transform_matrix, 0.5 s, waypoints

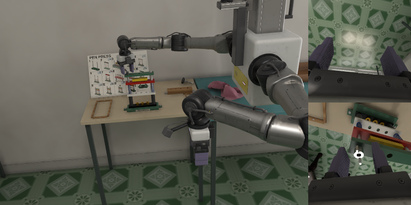R 626 -467 1020, 0 0 -100, -89 -46 0, 46. L 340 420 1049, 0 0 -100, 0 -100 0, 94. Base. Camera 457 1200 1628, 1 -89 -45, -100 2 -8
right matrix: 0.459 -0.888 -0.005 0.626 -0.888 -0.459 0.005 -0.467 -0.006 0.002 -1.000 1.020; gripper: 0.046
left matrix: 1.000 0.001 0.000 0.340 0.001 -1.000 0.000 0.420 0.000 0.000 -1.000 1.049; gripper: 0.094
base: 0.000 0.000 0.000

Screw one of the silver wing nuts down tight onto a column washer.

right matrix: 0.457 -0.890 -0.005 0.626 -0.890 -0.457 0.004 -0.467 -0.006 0.003 -1.000 1.020; gripper: 0.001
left matrix: 1.000 0.001 0.000 0.340 0.001 -1.000 0.000 0.420 0.000 0.000 -1.000 1.050
base: 0.001 0.000 0.000
